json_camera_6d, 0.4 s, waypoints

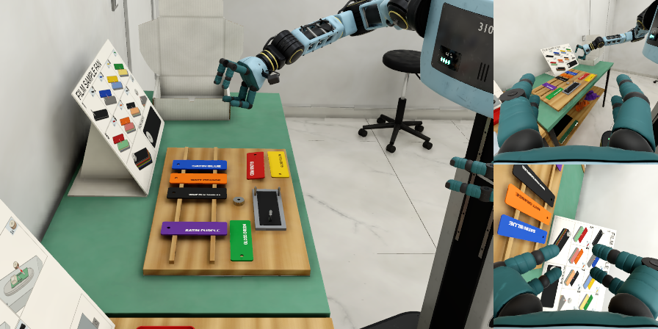R -63 -171 1358, -76 60 -25, -33 -70 -64, 39, tips 19 -27 112, 19 28 112, -19 28 112, -19 -28 112. L 366 1 859, -63 -33 70, 77 -22 60, 112, tips 19 66 131, 19 -66 131, -19 -66 131, -19 66 131. Base. Camera 719, 3 -87 -48
{"right": {"position": [-0.063, -0.171, 1.358], "rotation": [0.557, 0.402, -0.727, -0.331, -0.696, -0.638], "gripper": 0.039, "thumb": [0.019, -0.027, 0.112], "index": [0.019, 0.028, 0.112], "middle": [-0.019, 0.028, 0.112], "ring": [-0.019, -0.028, 0.112]}, "left": {"position": [0.366, 0.001, 0.859], "rotation": [0.045, -0.918, -0.393, 0.773, -0.217, 0.596], "gripper": 0.112, "thumb": [0.019, 0.066, 0.131], "index": [0.019, -0.066, 0.131], "middle": [-0.019, -0.066, 0.131], "ring": [-0.019, 0.066, 0.131]}, "base": [0.000, 0.000, 0.000]}

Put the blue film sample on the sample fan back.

{"right": {"position": [-0.089, -0.131, 1.367], "rotation": [-0.218, -0.182, -0.959, -0.654, -0.702, 0.282], "gripper": 0.039, "thumb": [0.019, -0.028, 0.112], "index": [0.019, 0.028, 0.112], "middle": [-0.019, 0.028, 0.112], "ring": [-0.019, -0.028, 0.112]}, "left": {"position": [0.366, 0.001, 0.859], "rotation": [0.047, -0.918, -0.394, 0.773, -0.217, 0.596], "gripper": 0.112, "thumb": [0.019, 0.066, 0.131], "index": [0.019, -0.066, 0.131], "middle": [-0.019, -0.066, 0.131], "ring": [-0.019, 0.066, 0.131]}, "base": [0.000, 0.000, 0.000]}
